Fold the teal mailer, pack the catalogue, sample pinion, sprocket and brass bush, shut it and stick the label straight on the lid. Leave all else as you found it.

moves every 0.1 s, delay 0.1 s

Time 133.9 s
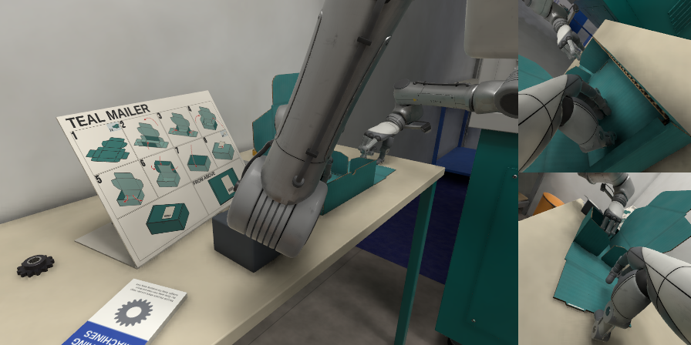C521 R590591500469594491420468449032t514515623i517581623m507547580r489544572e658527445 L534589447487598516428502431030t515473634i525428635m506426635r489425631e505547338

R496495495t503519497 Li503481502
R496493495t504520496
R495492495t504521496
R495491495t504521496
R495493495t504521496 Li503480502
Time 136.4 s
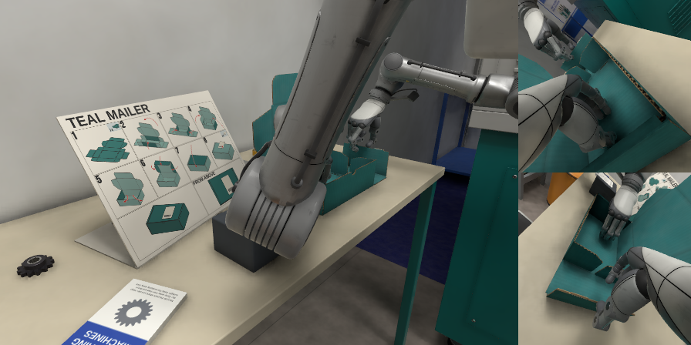C521 R579575490502599511414507450020t516528622i517581623m507547580r489544572e662529442 L534589446487598517428502431031t515473634i525426636m506426635r489425631e504547338

R519480518496499507500t499497501
R517485516496499506500t499497500 Li503480501
R509492508t499496499
R502498502499500501500t499496499
hold
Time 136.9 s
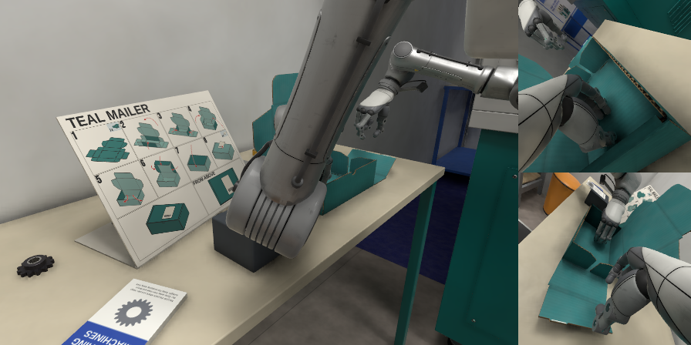C521 R585568495494600506414498448025t515523622i517581623m507547580r489544572e666525445 L534590446487598516428502431031t515473634i525426635m506426635r489425631e504547338

hold
Rt499498501i500504501m500500501
Rt497486508i500520502m499504512r500500507
Rt494468509i503534500m498531536r498512531
Rt492453500i505550491m499575538r496553549 Li503481502
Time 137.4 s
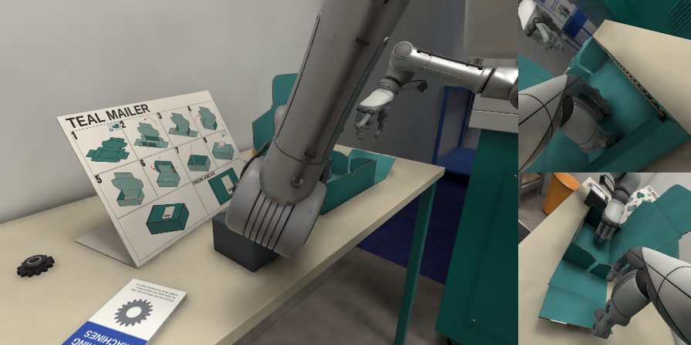C521 R585568495494600506414498449041t513513627i516593625m506548587r489543576e666525445 L534590446487598516428502431031t515473634i525425635m506426635r489425631e504547338

Rt494454486i507535491m501588519r497588534
Ri506527488r500581509
Rm501528490r503547491
Rt500496495m500510494r503516493
Rm500504497r502511494 Li503481503
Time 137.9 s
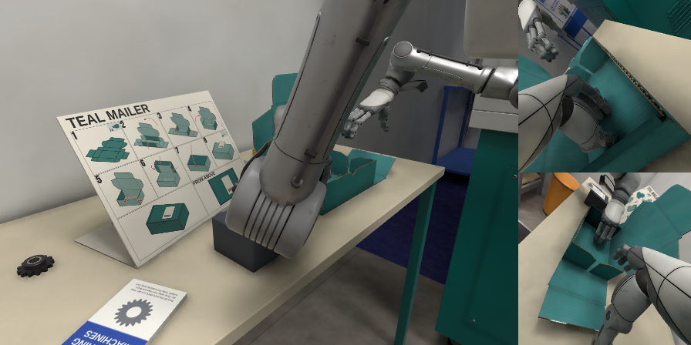C521 R585568495494600506414498449104t506462617i524641613m506639614r488634614e666525445 L534590446487598516428502431031t515473634i525425635m506426635r489425631e504547338

Ri500500501m500501500r501505497 Li503482503
R501500501499500501500t500502501i500496504m500496504r500501500
R502501502498500502500t500503503i500498502m500499501r500495504
R503502503497500503500t499509506i500494503m500497501r500495505
R503502502497499503500t500502501i500497503m500498502r500498502
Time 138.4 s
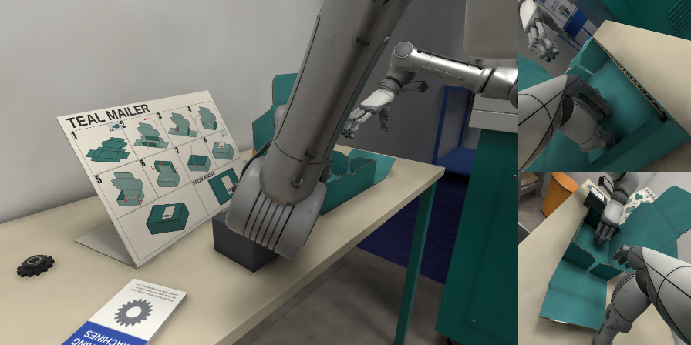C521 R586568496492600504414496449104t506463617i524640615m506640615r489638613e666525445 L534589446487598517428502431031t515473634i525426636m506426635r489425631e504547338

R503501502497499503500t500504502i500495505m500494506r500497503
R503501503497499503500t500503504i500493507m500492508r500495505 Li504481501
R503501503496499503500t501509507i500490508m500490509r500491507
R503501502496499503500t501510506i500494504m500490508r500495504
R504501502497500503500t501511505i500494504m500490508r500494504
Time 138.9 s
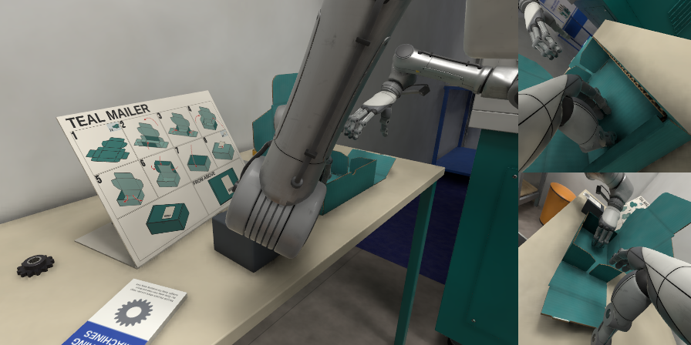C521 R587569497486599498416487448104t507472624i524629624m506630624r489630620e666524446 L534589446487598517428502431031t515473634i525426635m506426635r489425631e504547338

R504502502497500503500t501508504i501496504m500495504r500495504
R504502502497499503500i501493506m500495504r500492506 Li503481502
R503502502496499503500t500503500i500491506m500494503r500491506
R503502502496499502500t500503501i500489506r500489506
R503503502497500502500t501506504i500493504m500494503r500495503
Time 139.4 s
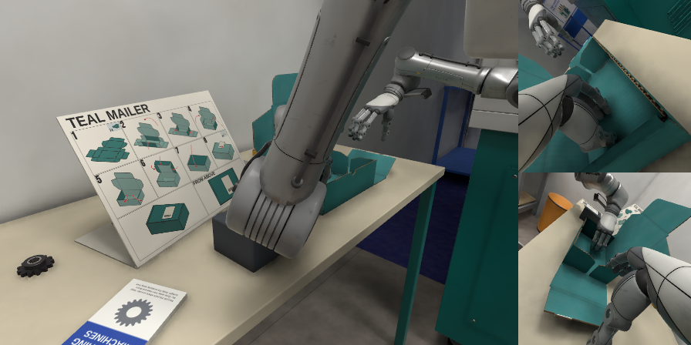C521 R589570497481598492417480448104t508482629i525620631m506619632r489620628e666524446 L534589446487598516428502431031t515473634i525426635m506426635r489425631e504547338

R503503502497500503500t501508505i500495503m500493503r500494503 Li502482502
R503504502497499503500t500502501i500495502m500491503r499496502
R503505502497499502500t500500499i500492501m500489501r499492501
R502506502497499502500t500501501i500495501m500493501r500491500 Li503482503
R502507502498500502500t501505502i500494500m500495500r500490500
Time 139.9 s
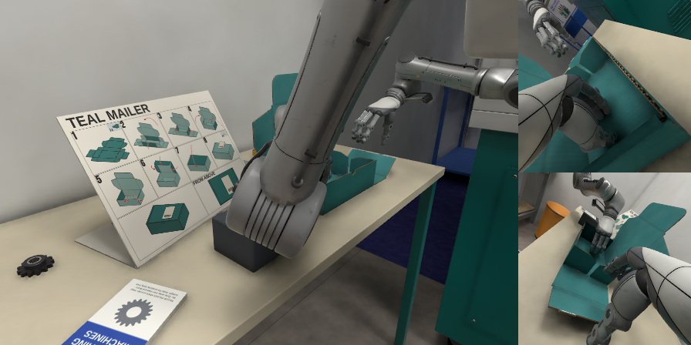C521 R590572498477596486419473448104t508488632i525608635m506607635r488609631e664523448 L534590446487598516428502431031t515473634i525426635m506426635r489425631e504547338

R502509501498500502500t501509502i500495500m500494500r500495500
R502512500t502510501i500491500m500492500r500495500
R501516501499499501500t502511500i500491500m500495500r500495500
R500519501t502510500i500490500m500495500r500492500
R500521500500500500500t502510500i500495500m500495500
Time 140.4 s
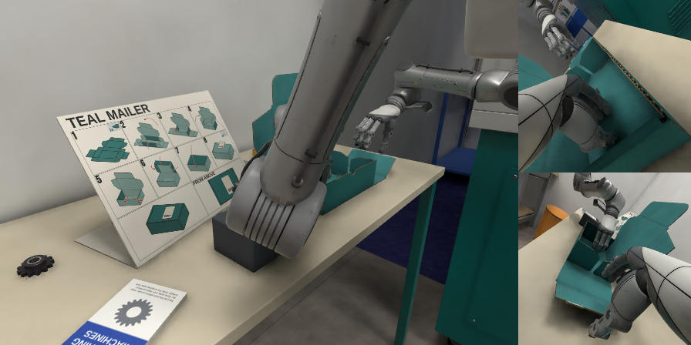C521 R591578499474595483420469448080t510501634i525597636m506598635r489599631e661524448 L534589446487598517428502431031t515473634i525426636m506426635r489425631e504547338

R498520497t502511500i500495500m500492500r500493500 Li503481501
R494517493t502510500i500495500m500495500r500495500
R487510487t501504500m500495500r500495500
R481503481t501503500i500495500m500495500r500495500
R477496477t500506500i500496500m500497500
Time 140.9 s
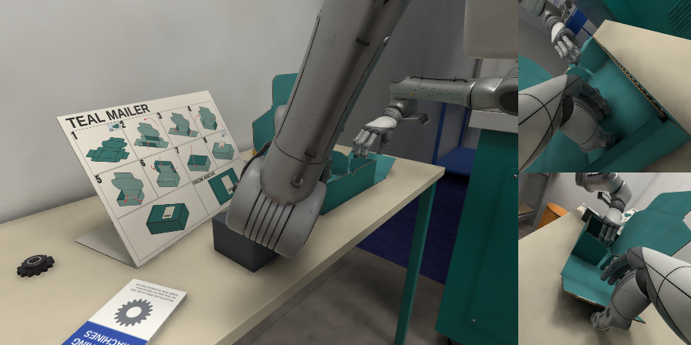C521 R587586495474595483420469448059t513514634i525589636m506590635r489590631e658526446 L534590446487598516428502431031t515473634i525426635m506426635r489425631e504547338

R477490477t501518498i499491499m500495499r500495500
R479483479t502526495i499487498m500494498
R482477482t499496500i500502500m501500500r500501500
R482475482t498491501r500502500
R481476481t498487501
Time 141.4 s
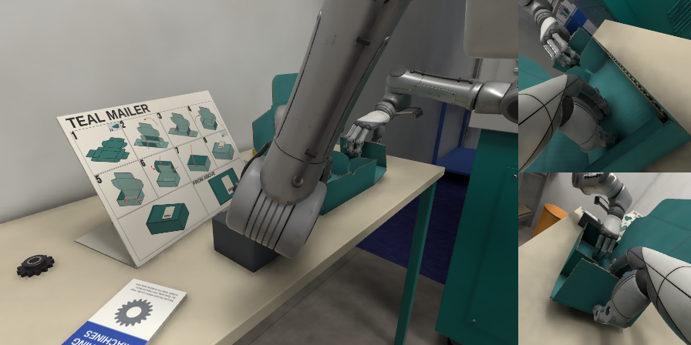C521 R577578485475595484420470448046t514520633i524581635m506584634r489586631e659531441 L534590446487598516428502431031t515473634i525426635m506426635r489425631e504547338

R479478479
R477482478t500502500
R482489482t501506501 Li503481503
R491496490t501509501
Rt502511501
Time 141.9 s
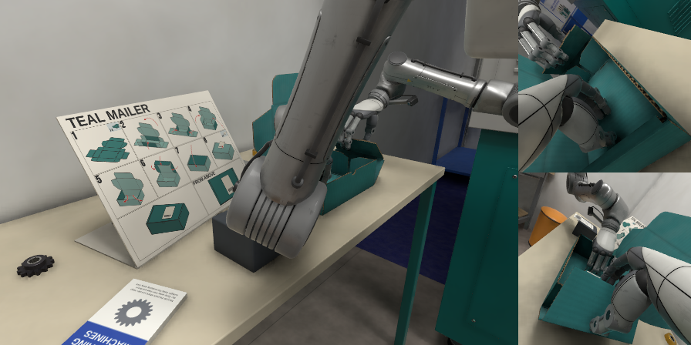C521 R568569476475596485420471448064t511506634i525586635m507587635r489587631e659532438 L534589446487598517428502431031t515473634i525426635m506426635r489425631e504547338

R499503499t502512500
Rt502513500
Rt502513500
Rt502513500
Rt502513499
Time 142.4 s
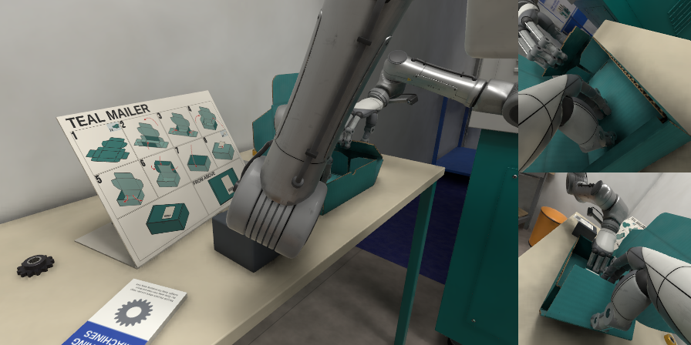C521 R568568476475596485420471448059t512512634i525586635m507587635r489587631e659532438 L534589446487598517428502431031t515473634i525426636m506426635r489425631e504547338

Li503481501
Rt502511499
hold
hold
Rt501507500
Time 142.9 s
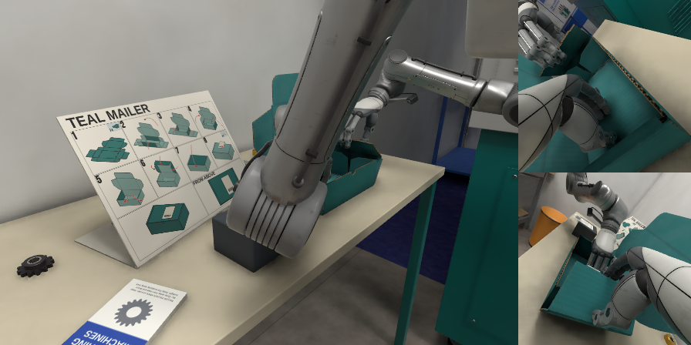C521 R568568476475596485420471448053t513518634i525586635m507587635r489587631e659532439 L534590446487598517428502431031t515473634i525426635m506426635r489425631e504547338

Rt501506500
hold
R503506503t501505500 Li504481502
R517507517
R530506530t500503500
R537497537t500501501
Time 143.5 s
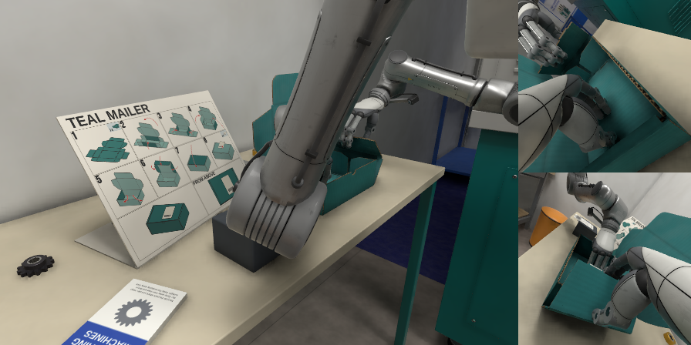C521 R570569478475596485420471448050t514520634i525586635m507587635r489587631e660532440 L534590446487598517428502431031t515473634i525425635m506426635r489425631e504547338

R534484534i500499500m500499500r500499500 Li503482503
R520468521501499501500t499497500
R506462511504498501500t500499500i500498500m500498500r500498500
R500472513510496502500t500500499i500499500r500496500
R500487519514493502500t501508499i500497500r500495500 Li503481502
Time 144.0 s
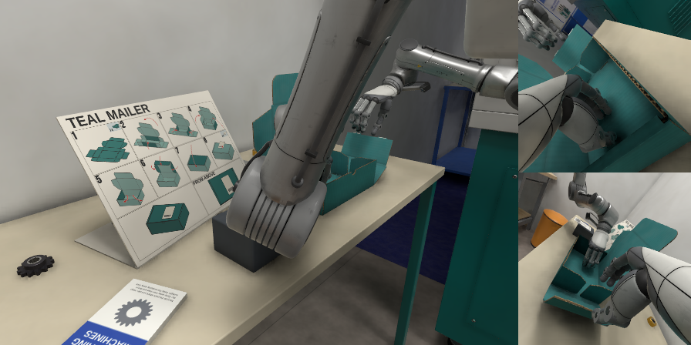C521 R583558492473595486421470447050t513519634i525586635m507586635r489586631e665524447 L534589446487598517428502431031t515473634i525426636m506426635r489425631e504547338

R502496524516492503500t500501500i500498500m500498500r500499500
R504499526516492504500t500503500i500495500m500495500r500497500
R507504526517493504500t500502500i500495500m500492500r500495500 Li502482501
R510510526517494505500i500495500r500495500
R516524525515497507500i500495500m500495500r500495500
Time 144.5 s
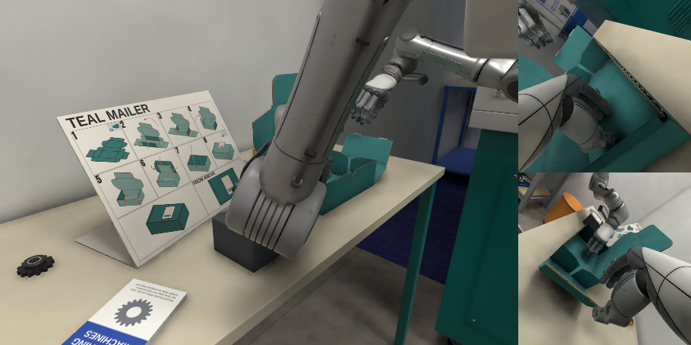C521 R584556504468594508430482430041t514524634i524580635m507580635r489581631e665520451 L534589446487598517428502431031t515473634i525426636m506426635r489425631e504547338

R519529522511499508500t500502500i500495500m500496500r500495500
R513520512507500505500t500502500i500495500
R505507504503500502500t500501500i500499500m500499500r500498500
Rt501510498i500495499m500497499 Li503481502
Rt500500501i500499500m500499500
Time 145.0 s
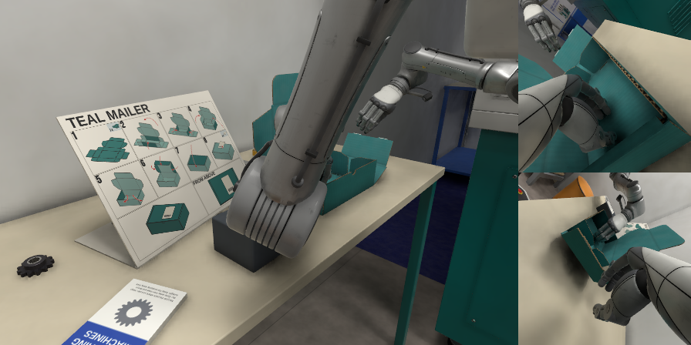C521 R590565514458588522434488426031t515527634i524574635m507574635r489574631e667521449 L534590446487598516428502431031t515473634i524426635m506426635r489425631e504547338

R498506498i500501500m500501500r500502500
R495525496r500501500
R491538492499499501500t499497500i500504500m500503500r500502500
R488530489498498502500t499496499i500505500m500504500r500504500
R486514487497498503500t500499499i500501500m500501500r500501500
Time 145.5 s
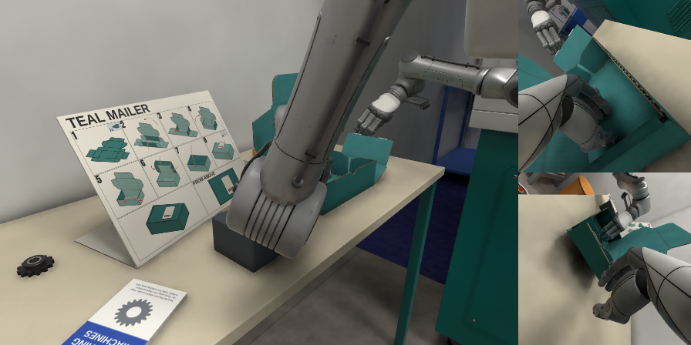C521 R588573512458588521435487425031t515527635i525574635m507575635r489575631e664524447 L534589446487598516428502431031t515473634i525426635m506426635r489425631e504547338

R486504486496497504500t499496500i500503500m500505500r500504500 Li503481502
R485499485495496505500t500498500r500502500
R484490484493495507500t499494500i500506500m499508500r500506500
R482484482491494509500t500498500i500502500m499504501r500502500
R479484480491493510500t499496500i500504500m499506500r500504500
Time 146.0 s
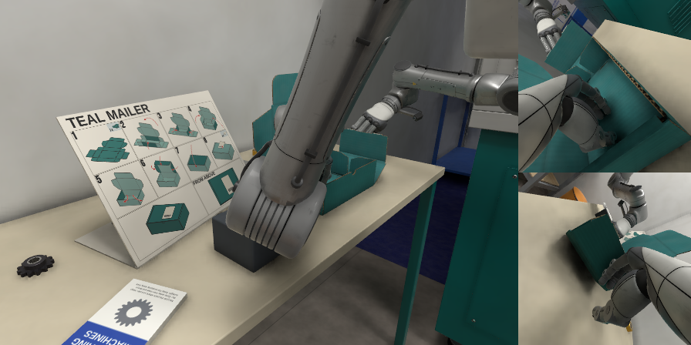C521 R581575504450586511441475423041t514522634i525579635m507581635r489580631e659526446 L534589446487598516428502431031t515473634i525426635m506426635r489425631e504547338

R476488478491493510500r500502500
R473492474493494508500t499495500i500505500m500507500r500505500 Li504482502
R471495472494495507500t499492500i500507500m501510500r500507500
R472500471494495507500t498490500i500513500m501510500r500510500
R474505474494495507500t500499500i501506500m501498500r500501500
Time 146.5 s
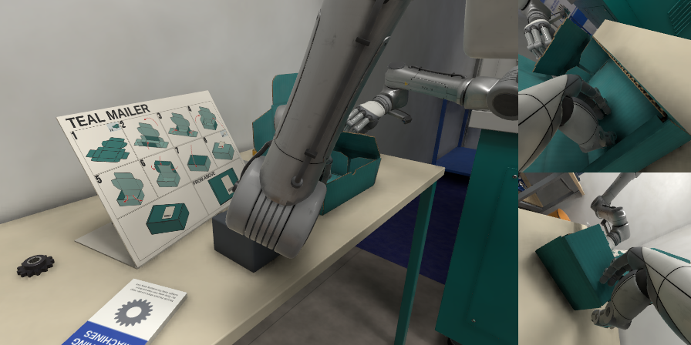C521 R568569492437577494455457422054t513516634i524584635m506589635r489587631e653529444 L534589446487598516428502431031t515473634i525426635m506426635r489425631e504547338

R478509478t500499500i501506500m500497500r500501500
R482512482501501499500t500502500i501499500m500498500r500498500
R487513486506505494500i500499500m500499500 Li503482502
R492511490509507491500t501503500i500496500m500497500r500497500
R496509494511508489500i500494500m500495500r500496500 Li502482503
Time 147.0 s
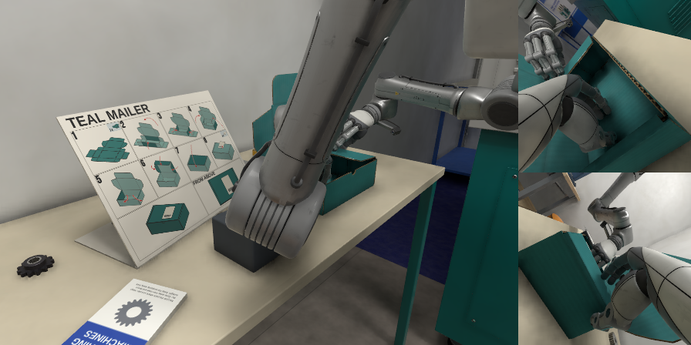C521 R557573481435575492457454422062t512512634i525591635m507591635r489590631e648534439 L534589446487598517428502431031t515473634i525426635m506426635r489425631e504547338

R498508497511508489500t500507500m500499500r500496500
R498507498511508489500t500506500
R499508498510508490500t500507499i500496500m500499500r500498500 Li503482502
R499508499509507492500t500506499i500496500m500497500r500496500
R500509500507506494500t500506499i500495500r500496500 Li503482501
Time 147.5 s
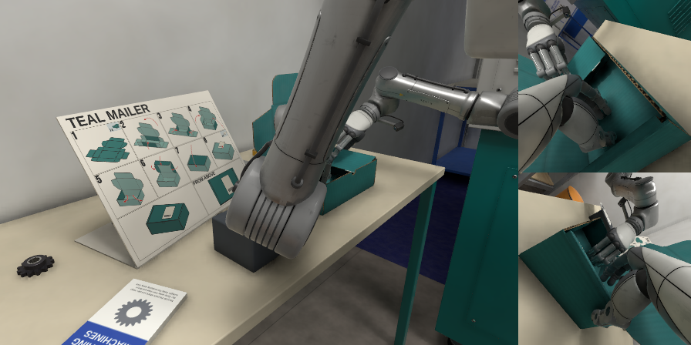C521 R556578480451586515440479423053t513518634i525586635m507588635r489585631e653537433 L534589446487598517428502431031t515473634i525426636m506426635r489425631e504547338

R500508501507505494500t500505500i500496500m500497500r500496500
R501507501506504494500t499504500i500496500m500497500r500496500
R501506501506504494500t499504500i500496500m500497500
R501506501506504495500t499504500i500496500m500497500r500497500
R501505501505504496500t499505500i500496500m500497500r500497500
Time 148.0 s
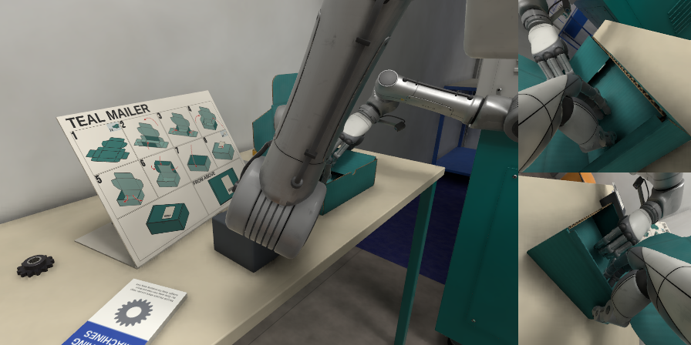C521 R557581481463588528432494427042t514524634i525581635m507583635r489579631e654539429 L534589446487598517428502431031t515473634i525426635m506426635r489425631e504547338

R501503501504503496500t500505499m500497500r500497500
R501503501504503496500t500505499i500496500m500497500r500497500
R502504502504502497500t500506499i500495500m500497500r500497500
R502504502504502499500t500505499i500494499m500497499
R503503502504501501500t500506499m500497499r500498500 Li503483502
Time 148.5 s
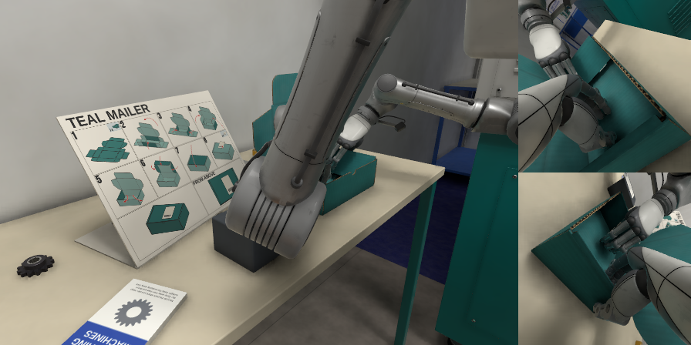C521 R558583481470588537428505431032t515529633i525577635m507578635r489575631e654541427 L534589446487598517428502431031t515473634i525426635m506426635r489425631e504547338

R503503502504501502500t500505499i499494499m500497499r500498500
R504504502504500503500t500506499i499494499r500498500
R504506502505499507500t500505499i499492499m500498500
R503507502506498511500t500506499i500491499m500498500r500499500
R503507502505497511500t499507498i500490498m500497500r500499500 Li503484501
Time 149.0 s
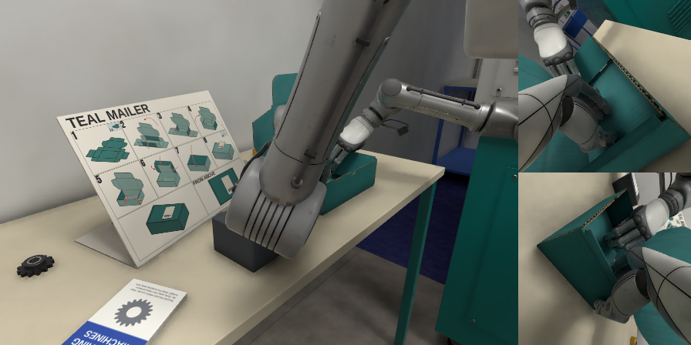C521 R558584482466583543427506432025t516534633i524576635m506574634r489572631e657542424 L534589446487598517428502431031t515473634i525425636m506426635r489425631e504547338

R502507502505497510500t500509498m500497500r500498500
R502506502504498507500t500510497i499490498m500497500r500498500 Li503484502
R501506501505499505500t500511497
R501507501506500506500t500511496i499490498m500497499r500498500 Li503485503
R500508500507500507500t499512496i499489498m500497499
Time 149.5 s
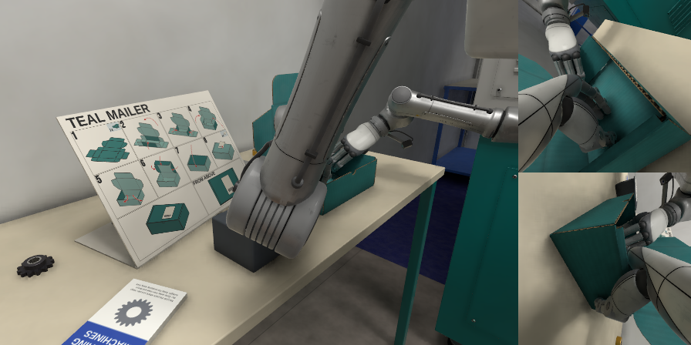C521 R559586482452573548429500429018t516537632i525572634m506571634r489570631e662543420 L534590446487598517428502431031t515473634i525425635m506426635r489425631e504547338

R500508500507500507500t499513496m500497499
R500509499507500506500t499514496i499490498r500499500
R501510500506500506500t501517494i499490497m500497499r500499500
R501512500506499506500t501518494i499489497m500497500r500498500
R501512500506499506500t501519493m500497500
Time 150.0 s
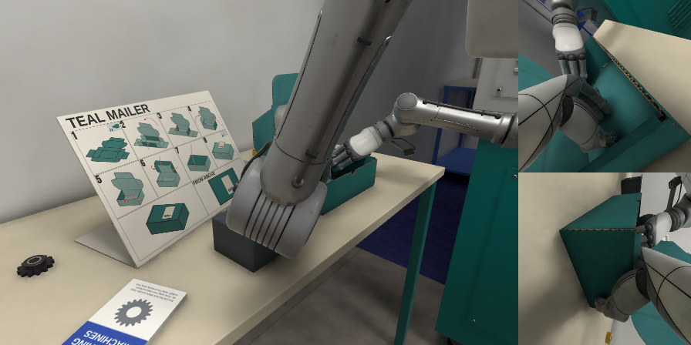C521 R559586482447565555428501430013t517538632i524567634m506567633r489568631e664545415 L534589446487598517428502431031t515473634i525425636m506426635r489425631e505547338

Rt501520493i499490497
Rt502521492i499489496m500497499r500498500 Li503486502
Rt502522491i498489496m500496499r500498500
Rt502523491i498488496r500498500
R500510499501496506500t502524490m500496499r500498500
